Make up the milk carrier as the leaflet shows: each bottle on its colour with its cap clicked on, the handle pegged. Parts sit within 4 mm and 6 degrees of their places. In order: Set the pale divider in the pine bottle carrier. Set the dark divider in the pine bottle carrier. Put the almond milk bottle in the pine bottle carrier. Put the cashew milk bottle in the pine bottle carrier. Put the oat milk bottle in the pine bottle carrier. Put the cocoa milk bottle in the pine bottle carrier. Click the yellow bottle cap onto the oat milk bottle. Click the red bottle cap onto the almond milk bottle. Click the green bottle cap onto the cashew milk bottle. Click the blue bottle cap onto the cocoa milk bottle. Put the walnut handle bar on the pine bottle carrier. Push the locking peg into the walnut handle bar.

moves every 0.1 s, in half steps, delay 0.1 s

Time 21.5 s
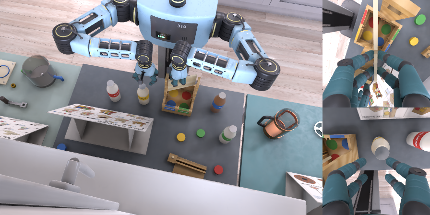C568 R485770392499600499403499522036t519474631i519526631m481526631r481474631e410712405 L520761384499600502519502402000t519507630i519492631m481492631r481507631e593705361

L501542512500544500500
L500546514500546500500
L500546514502548500500
L500546514502544500500
L501548510502534500500
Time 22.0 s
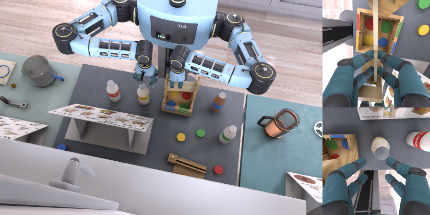C568 R485770392499600499403499522036t519474631i519526631m481526631r481474631e410712405 L520770387500600503486503401000t519507630i519492631m481492631r481507631e591711360

L501552508500522500500
L501548506
L502540504t500477486i500538470m500538469
hold
L500510502
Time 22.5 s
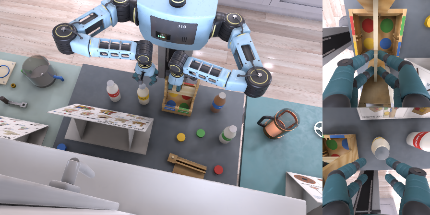C568 R485770392499600499403499522036t519474631i519526631m481526631r481474631e410712405 L520780388501600503477503403000t519507630i519492631m481492631r481507631e590716359

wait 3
L502500502
L502502500
L502506500
L500510502
L500512502
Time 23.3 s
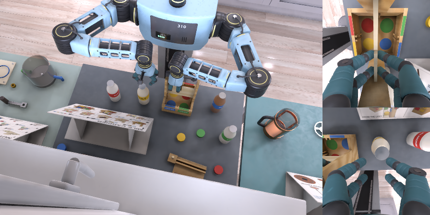C568 R485770392499600499403499522036t519474631i519526631m481526631r481474631e410712405 L520781387500600503477503403000t519507630i519492631m481492631r481507631e590716359

L500514502
L502514502
L502514502
L502514502
L500514502
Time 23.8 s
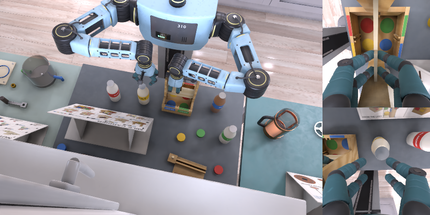C568 R485770392499600499403499522036t519474631i519526631m481526631r481474631e410712405 L520784387500600503477503403000t519507630i519492631m481492631r481507631e590718359

L500514502
L500514502
L502514502
L502514502
L502512502
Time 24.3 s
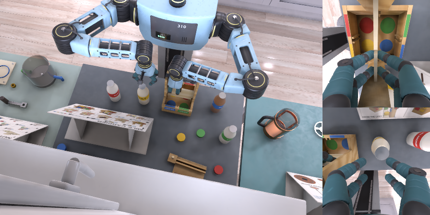C568 R485770392499600499403499522036t519474631i519526631m481526631r481474631e410712405 L520787387500600503477503403000t519507630i519492631m481492631r481507631e590720359

L500512502
L500512502
L500514502
L502514502
L502514502e496498500
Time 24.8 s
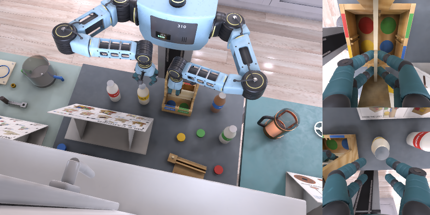C568 R485770392499600499403499522036t519474631i519526631m481526631r481474631e410712405 L520790387500600503477503403000t519507630i519492631m481492631r481507631e589721359

L502514502e498500500
L500514502
L500514502
L500514502t500478487i500538469m500538468r500463470
L502514502
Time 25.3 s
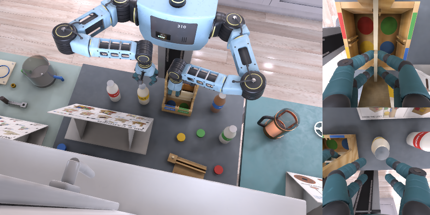C568 R485770392499600499403499522036t519474631i519526631m481526631r481474631e410712405 L520793387501600503477503403000t519507630i519492631m481492631r481507631e589722359

L502514502
L502514502
L500514500
L500512502
L502512502
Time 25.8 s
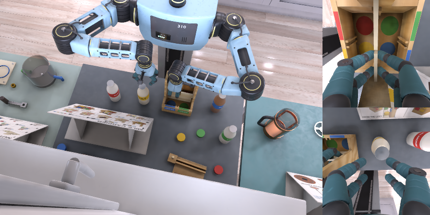C568 R485770392499600499403499522036t519474631i519526631m481526631r481474631e410712405 L520797387500600503477503403000t519507630i519492630m481492631r481507631e588724359

L502510502
hold
L500498502
hold
hold
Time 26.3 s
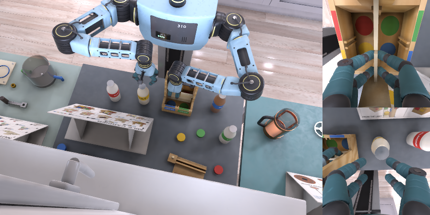C568 R485770392499600499403499522036t519474631i519526631m481526631r481474631e410712405 L520797388500600503477503403000t519507630i519492630m481492630r481507631e588724359

hold
L502500502
hold
R496498498 Lt500486493i500525485m500526484r500475484
R488498486 Lt500498499i500505498m500505498r500495498
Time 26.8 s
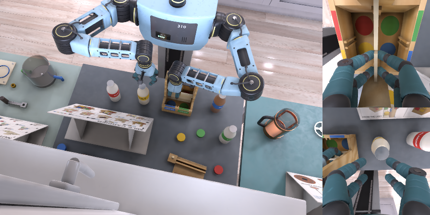C568 R485770392499600499403499522036t519474631i519526631m481526631r481474631e410712405 L520797388500600503477503403000t519507630i519492630m481492631r481507631e588724359

R473498473 Lt500502500i500498500m500498500r500502500
R457498457 Lt500503500i500496500m500496500r500503500
R446498447 Lt500507500i500493500m500493500r500509500
R444498447 Lt500509500i500491500m500492500r500510500
R453496454 Li500494500m500494500r500507500
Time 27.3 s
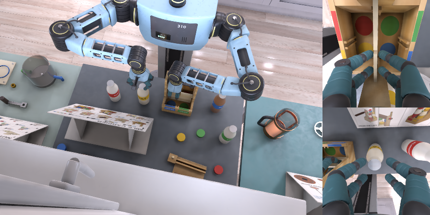C568 R477770384500600500403500522036t519474631i519526631m481526631r481474631e407713409 L520797387500600503477503403011t519513630i519486631m481486631r481513631e588724359

R466496466 L500498502t500503500i500498500m500497500r500503500
R479496477 L502492502t500501501
R489498489 L502478502
L502456502
L500426502
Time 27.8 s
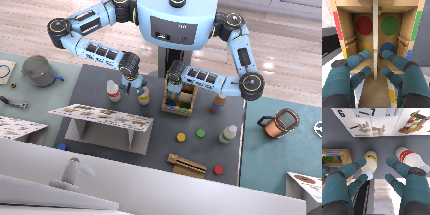C568 R471770378499600500403499522036t519474631i519526631m481526631r481474631e404714413 L520794388500600503477503403020t519518631i519482631m481482631r481518631e589723359

L500402500
L502384502
L502374502
L502370502
L502368500t500508500i500492500m500492500r500508500
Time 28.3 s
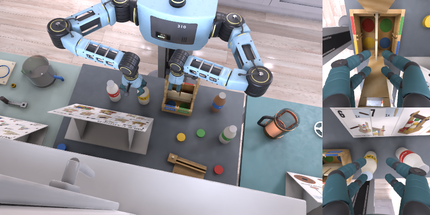C568 R471770378499600500403499522036t519474631i519526631m481526631r481474631e404714413 L520771387500600503477503403020t519518631i519482631m481482631r481518631e591712360

R500500502 L505370495
L511396479i500493500
L520458448
L523520422e541520509
L521564406
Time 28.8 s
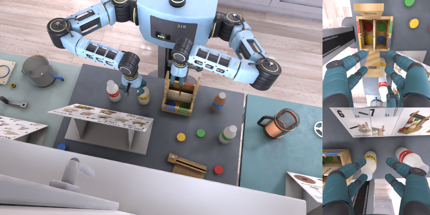C568 R471770378499600499403499522036t519474631i519526631m481526631r481474631e404714413 L522755380500600503477503403036t519526631i519474631m481474631r481526631e596707362

L512582403
L499588405
L487588410
L476582417
L469576426
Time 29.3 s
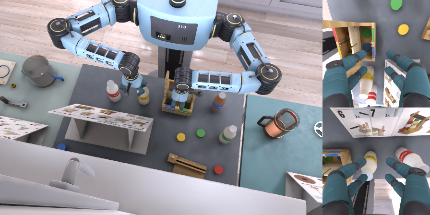C568 R471770378499600499403499522036t519474631i519526631m481526631r481474631e404714413 L521772361501600505477505403036t519526631i519474631m481474631r481526631e597716361

L469564440
L471552454
L477536469
L484526480
R502498502
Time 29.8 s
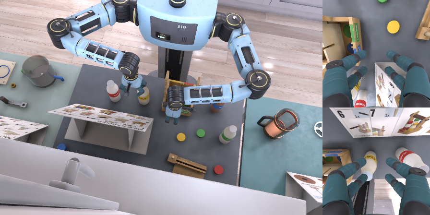C568 R471770378499600499403499522036t519474631i519526631m481526631r481474631e404714413 L516782351501600504477504403036t519526631i519474631m481474631r481526631e592720359

hold
hold
hold
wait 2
B506502500
B517507500
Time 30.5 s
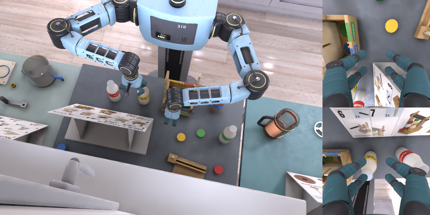C568 R471770378499600499403499522036t519474631i519526631m481526631r481474631e404714412 L515784350500600503477503403036t519526631i519474631m481474631r481526631e591721358

B527512500
B530513500
B524510500
B512505500
hold
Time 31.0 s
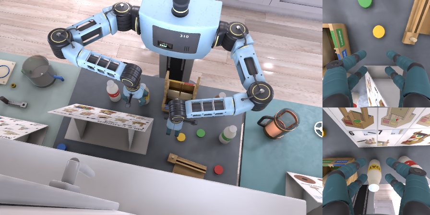C568 R474770363499600500403499522036t519474631i519526631m481526631r481474631e406714400 L518785335500600504477504403036t519526631i519474631m481474631r481526631e593721346

hold
hold
hold
hold
hold
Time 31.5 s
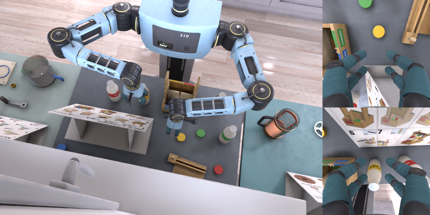C568 R473770365499600499403499522036t519474631i519526631m481526631r481474631e406714400 L517784338501600503477503403036t519526631i519474631m481474631r481526631e593721346

hold
L501496506498500500500
L500498504
hold
hold
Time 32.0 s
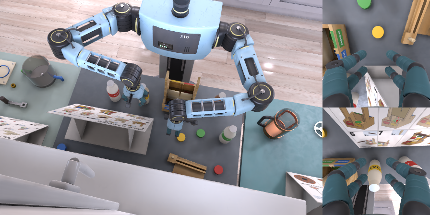C568 R474770365499600499403499522036t519474631i519526631m481526631r481474631e406714400 L518784338501600503477503403036t519526631i519474631m481474631r481526631e593721346

L502500498t500498500i500501500m500501500r500499500
L506500485t500494500i500505500m500505500r500495500
L512502465500502500500
L520508434498506500500i500505500m500505500r500495500
L527512407498508500500t500495498i500507498m500507498r500493498
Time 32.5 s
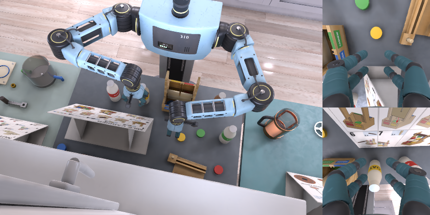C568 R474770365499600499403499522036t519474631i519526631m481526631r481474631e406714400 L518784335501600503477503403028t519522631i519477631m481477631r481523631e593721346

L532514385498508502500t500499500i500501500m500501500r500499500
L535514375496508502500
L538514370496510502500m500499501
L538514370496510502500
L537514373496510502500
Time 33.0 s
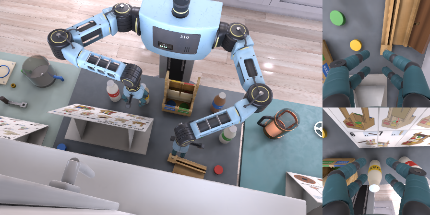C568 R474770365499600499403499522036t519474631i519526631m481526631r481474631e406714400 L525787309500600502470502405024t519520631i519480631m481480631r481520631e590723346

L534514381494508499500
L530514397494506499500
L524514416
L517512438
L511508457
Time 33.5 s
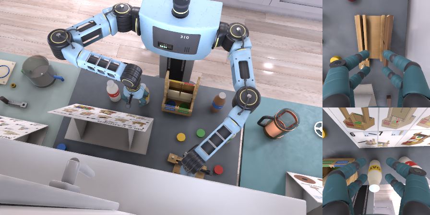C568 R474770365499600499403499522036t519474631i519526631m481526631r481474631e406714400 L531791286500600502465502406024t519520631i519480631m481480631r481520631e579726345

L507502477
L503500490
hold
hold
hold
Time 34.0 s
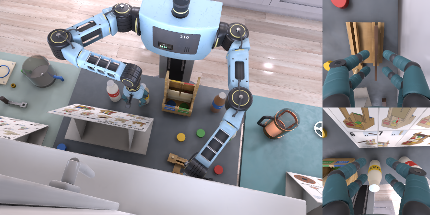C568 R474770365499600499403499522036t519474631i519526631m481526631r481474631e406714400 L532791282500600500465500406024t519520631i519480631m481480631r481520631e575727345

L502514504
L502530504t500497500i500503500m500503500r500497500
L501538506t500495498i500506498m500507498r500493498
L502534504t500498500i500503500m500502500r500497500
L502520504t500495498i500507498m500508497r500493498
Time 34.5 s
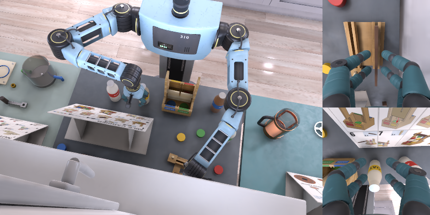C568 R474770365499600500403499522036t519474631i519526631m481526631r481474631e406714400 L532797282500600500465500406016t519516630i519484630m481484630r481516630e574729345

L502510504t500501501i500498501m500499501r500501501
Li500498501m500498501
Lt500497501i500502501m500502501r500498501
Li500503501
Lt500495500i500504500r500496500
